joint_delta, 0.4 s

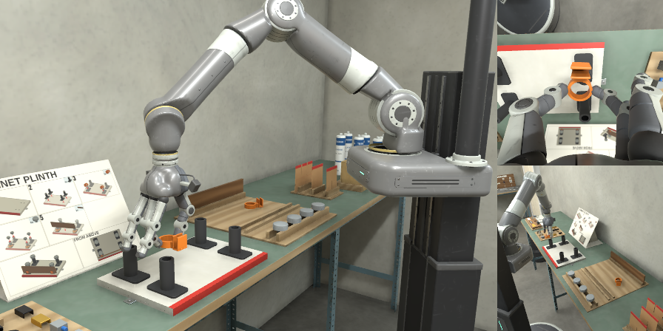R joints 4 48 24 91 -38 54 -33, 645 134 146, -1 0 -100, 67 74 -1, 41, tips 0 -34 175, 30 103 173, 0 31 178, -30 98 175. Torso joints 917. Base. Camera 512 1193 535, -5 -98 -20, -100 5 1

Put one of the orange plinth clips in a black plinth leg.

R491524503489491485481485t500513496i500505496m500479493r500500500 B500500500
